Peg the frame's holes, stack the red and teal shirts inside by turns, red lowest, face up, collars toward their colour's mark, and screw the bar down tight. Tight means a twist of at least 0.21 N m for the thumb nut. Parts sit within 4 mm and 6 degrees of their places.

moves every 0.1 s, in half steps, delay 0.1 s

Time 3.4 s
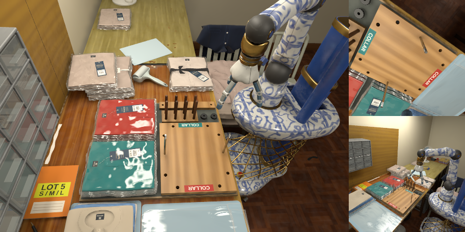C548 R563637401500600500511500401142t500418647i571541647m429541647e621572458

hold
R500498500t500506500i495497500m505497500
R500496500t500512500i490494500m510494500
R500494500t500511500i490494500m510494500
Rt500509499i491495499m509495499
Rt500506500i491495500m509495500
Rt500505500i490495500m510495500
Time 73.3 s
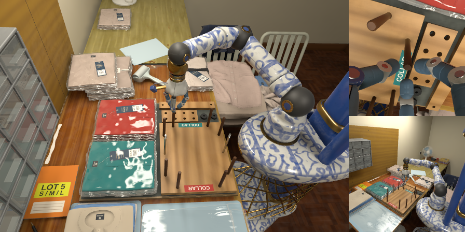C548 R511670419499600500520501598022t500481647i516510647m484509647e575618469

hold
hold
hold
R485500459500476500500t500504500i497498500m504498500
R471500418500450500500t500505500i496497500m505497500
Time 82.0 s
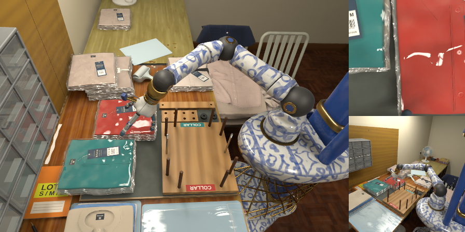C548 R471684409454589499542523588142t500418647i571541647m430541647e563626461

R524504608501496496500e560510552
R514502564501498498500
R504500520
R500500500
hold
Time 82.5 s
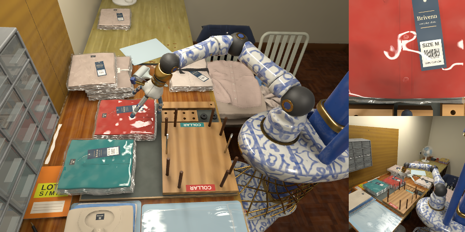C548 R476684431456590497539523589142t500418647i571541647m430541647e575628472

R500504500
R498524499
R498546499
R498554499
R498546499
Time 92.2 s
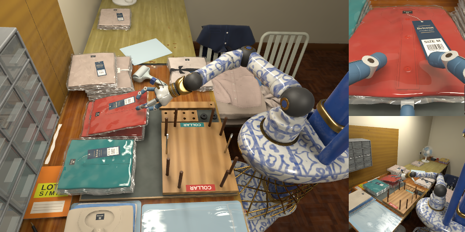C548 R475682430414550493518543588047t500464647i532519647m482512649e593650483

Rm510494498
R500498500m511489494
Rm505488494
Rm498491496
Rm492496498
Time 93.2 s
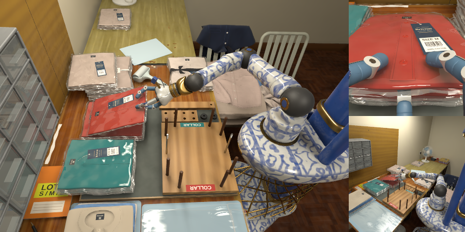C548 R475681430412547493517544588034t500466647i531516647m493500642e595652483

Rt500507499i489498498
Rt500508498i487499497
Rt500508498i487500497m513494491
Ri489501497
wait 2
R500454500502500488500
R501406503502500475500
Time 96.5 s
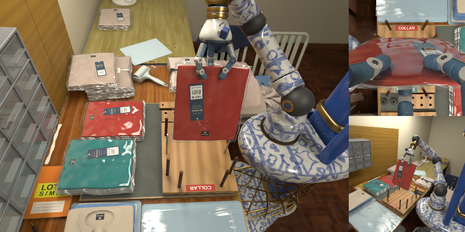C548 R534605389502589454411523540029t500470647i526516646m494501641e580599462

R497544490499498497500
R495582484499494496500
R496602486
R501606492
R501606496
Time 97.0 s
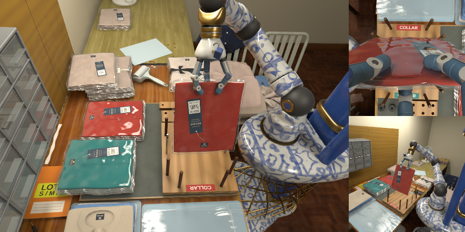C548 R534620386505588454411525537029t500470647i526516646m494501641e578607466

R501600492
R502576475498500499500
R504554463494500500500
R502544482485500499500
R499544516479500499500
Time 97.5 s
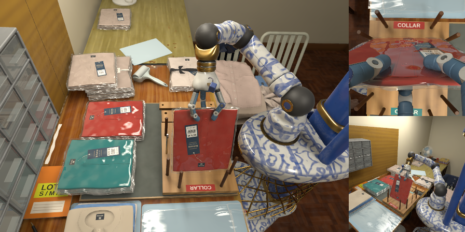C548 R534643381506588453411526537029t500470647i526516646m494501641e576619471

R497544552473500499500
R494548574469500498500
R494556580470500496500
R494562574472500497500
R496570566471500498500
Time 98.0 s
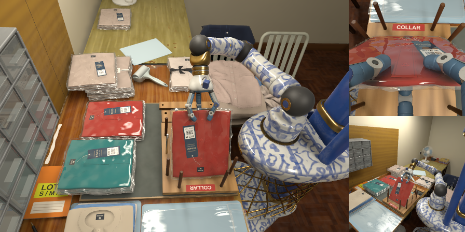C548 R534655391506574434411534530029t500470647i526516646m493501641e588645481

R496576560471500498500e562572511
R496578549473500497500e557538511
R495574539475500498500e544526507
R497570528477500499500e532530500
R499562521482500498500e522528497
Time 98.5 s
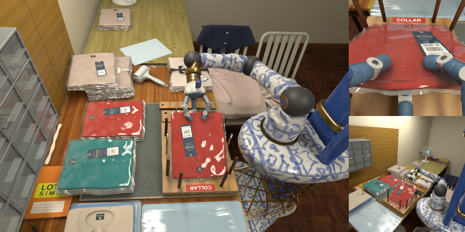C548 R533677408508551414412543518029t500470647i526516646m493502642e604664484

R501538511490500499500e511516498
R499512502e504500501
hold
R500498500
hold
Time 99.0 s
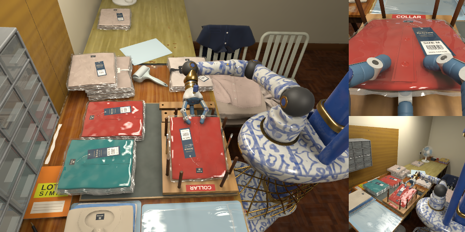C548 R533685410508542410412545513030t500470647i526516646m492502643e607668483

hold
Rt500478500i516509500m501500500
Rt500470501i521512502
Rt500471500i520512502
Rt500472496i521512499m499500500
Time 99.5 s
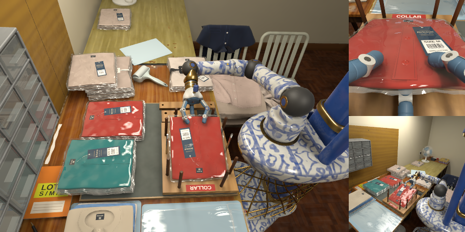C548 R533685410508542410412545513049t500453647i537522647m493502643e607667483

Rt500471493i521512497
Rt500476493i521512495
Rt500483495i520512493m501499500
Rt500489496i520512491
Rt500491497i517510492
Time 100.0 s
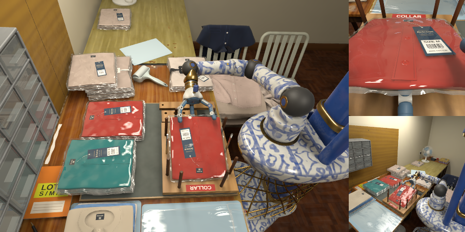C548 R533685410508542410412545514100t500413640i567539644m491502643e607667483

Rt500491497i512507494
Rt500492497i509505495
Rt500492496i508505495
R500502500504500499500t500492495i507504495
R500510500523502501500t500492495i506504496
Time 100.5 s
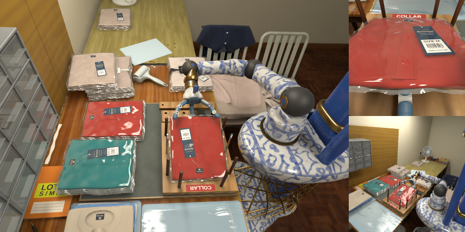C548 R533685410508542410412545514125t500399635i588551634m492502644e607667483

R501518498541504504500t500493495i506503496
R501520496551504507500t500494495i506503496m501500499
R499520496549504506500t500496496
R499512497530504504500t500499498
R500502500510502501500t500502500
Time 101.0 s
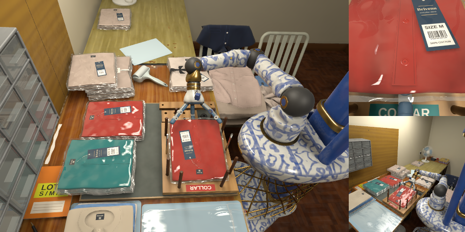C548 R533691410504571430411535530139t500388627i597557627m492502643e605652486

Rt500502501i500500499
hold
R500504500504500499500i500500499
R502518501527500501500
R502534501552500503500
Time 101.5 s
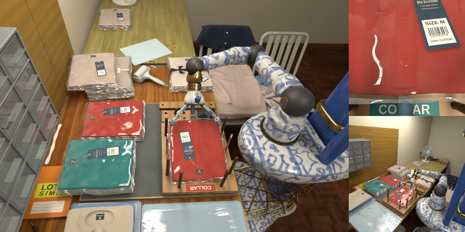C548 R533692411503575434412533533137t500390628i596556628m492502643e604649486

R501540503562500504500i501501499e448410480
R501538504558500505500e442420472
R499524516539500505500e470450483
R498508531516500501500
R499500540506500500500
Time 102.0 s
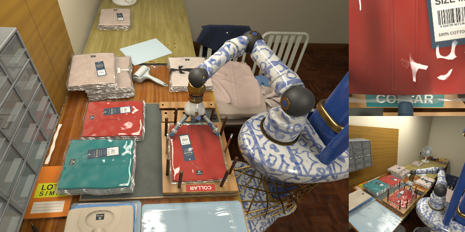C548 R533702413501597475411512544138t500390628i596557627m492502643e593630482

R498494535504500501500
R500472517508500501500
R502450501511500499500i501500500
R502438488510500501500t500499499
R502440488508500501500
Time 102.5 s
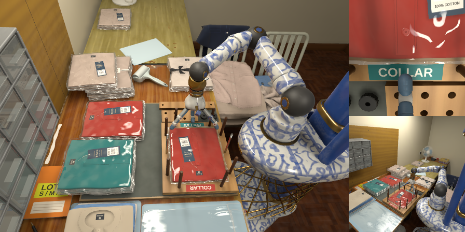C548 R533696420501598482411509545138t500390628i597557627m492502643e595624481

R503464492506500500500t500499499i500499500
R501488496
Ri501501498
Ri504503495
R500494500i505503494
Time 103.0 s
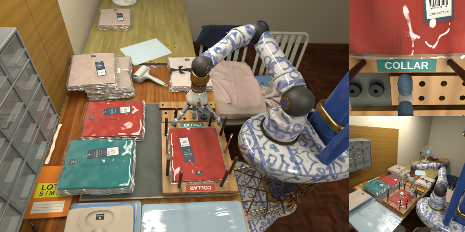C548 R533688418500599487411506545137t500389626i595555630m492502643e595617479

R500456500e505488498
R498414499i503501497e509470492
R493398496500504500500
R480404485500514500500
R449438457499538497500i500500499
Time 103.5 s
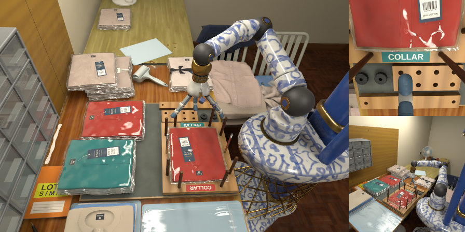C548 R532673418500599487411506546139t500389626i598557626m492502643e596611477

R418474432499560497500
R401496419500570500500i499500501
R399500419501574503500
R399500419499574502500
R400502417499574502500e419490409
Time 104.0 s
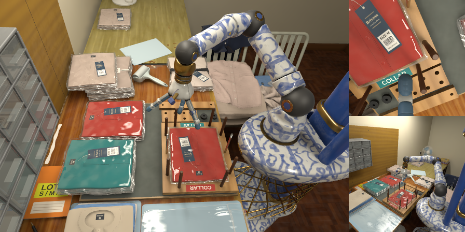C548 R514664404495599488441507580139t500389626i598557626m492502643e577600460

R399502419501574504500e423500404
R399502419501574504500
R400502417499572504500i500500499
R403510420499570502500
R419536434501558503500i501501498
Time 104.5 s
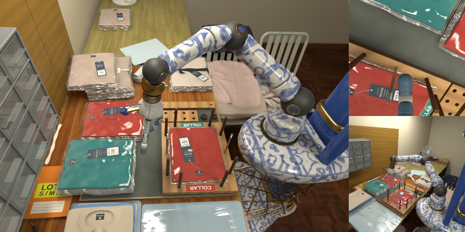C548 R483665381488599495513507599139t500389626i598557627m492502643e555600433

R441566450501542504500i504502496
R467584474501524504500
R488588492
R498558499i502501498
hold
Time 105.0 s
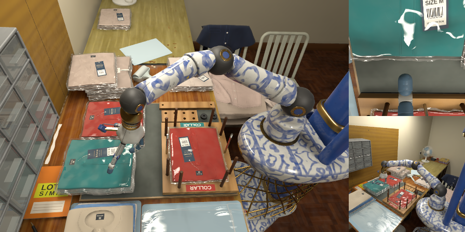C548 R469679370487599499544507589139t500389626i598557627m492502643e545612416

R500502500499502502500
Ri499500500
R500500500500500500500i499500500
Ri499499501m494506504
hold
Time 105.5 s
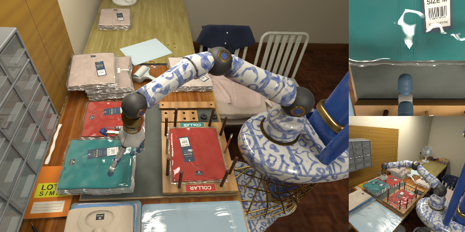C548 R469684370485599499545507589139t500389626i598557627m492502643e544613417

hold
hold
hold
hold
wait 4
R506526500501500490500
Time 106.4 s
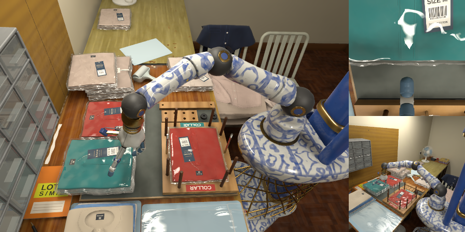C548 R469684370486599499545507589142t500389626i598556627m487508647e544613417

R512554502501500479500
R513564500502500475500
R515560501501500477500
R508546501503500486500
R504530501
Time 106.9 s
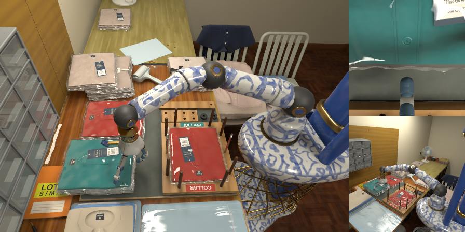C548 R473698370503600500545498589142t500389626i598556627m487508647e540623411

R502514501
Ri499500501
R509504499i497500502
R517502500i496499503
R523502500t500501501i494499504
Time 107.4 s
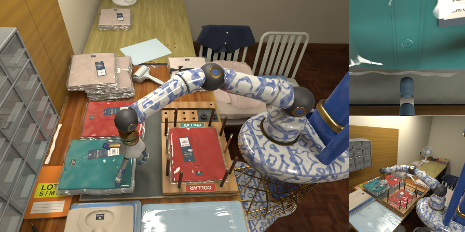C548 R474701370504600501545498589142t500388626i598556626m487508647e540625411

R524502498499500497500t500502502
R524502498
R523504500
R524504498
R523504500
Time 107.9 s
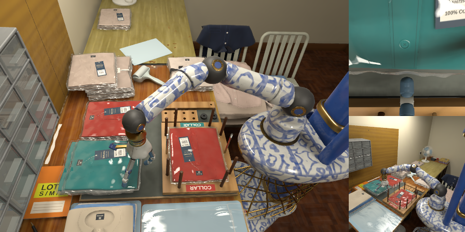C548 R480701369503600501545497589142t500388627i595556629m487508647e541621416

R515504499
hold
hold
hold
R501498498498502506500
R499496497497502516500
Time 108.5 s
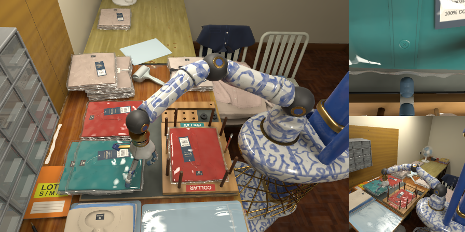C548 R482701369503600501545497589142t500388627i594556629m487508647e542620417

R496500499497502527500t500500499i505501496
R494506498496504537500t500499499i507500495
R492508499496504543500i506501495e521460526
R490506499498502544500i502501498
R486506497498500544500
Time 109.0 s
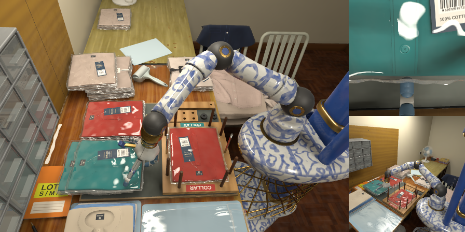C548 R480701369476597500546512588142t500389626i597555628m486508647e547610424

R484502499498498542500
R479500499498498535500i501501499
R475496498498500529500
R482482498498500525500e504494501
R494466500499500523500e509486510
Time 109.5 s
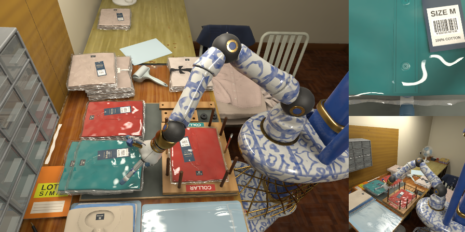C548 R474702368444583499539527588142t500388626i598556626m486508647e550603422

R499452502499500523500m501499500
R498444499499500527500
R497442501500500536500m502498499
R497446503499500540500
R496464499497500528500m503498499
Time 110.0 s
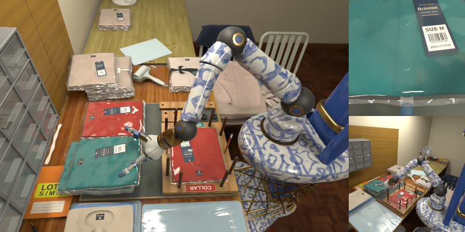C548 R473689368425566498530537588142t500388626i598556626m486508647e554598424

Rm503499499
Rm502500499
Rm501501499
Rt500504504i496498504m501500499
Rt500517514i485491514
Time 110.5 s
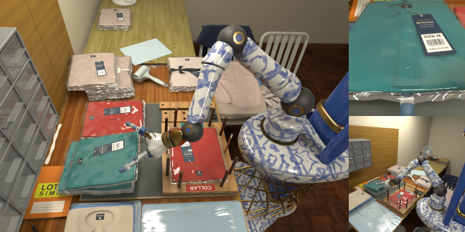C548 R472684368417556497525542587142t500388626i598556626m488508646e554598425

Rt500528519i482489515m501499500
Rt500522514i481489514m501498501
Rt500530513i480489512m501497501
Rt500526509i479488510
Rt500522506i479488508
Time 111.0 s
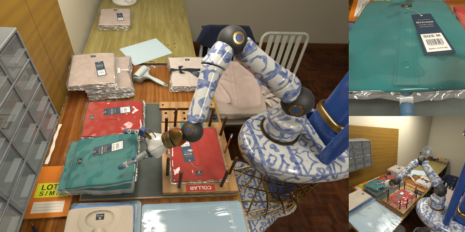C548 R472684368417556497525541587106t500419647i576544644m488507647e554598425

Rt500513501i481489505m501499498
Rt500510499i485491502m501501497
Rt500511499i488493501m501502497
Rt500513498i490495500m500503498
Rt500514497i492495499m500503500
